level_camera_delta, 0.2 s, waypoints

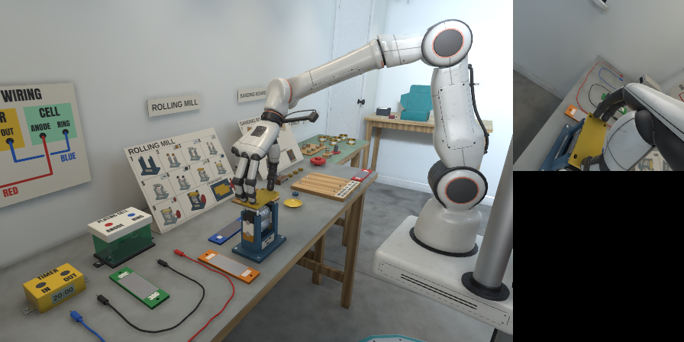R 11 343 801, -1 100 -1, -61 -1 -79, 85, tips 19 13 177, 34 117 178, 9 121 178, -14 61 79, -31 60 73. Base. Camera 527, 0 33 94, 100 0 0

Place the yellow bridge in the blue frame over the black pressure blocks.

R499502499500500500485t506549490i498476497m499474495r500500500l501500500 B500500500
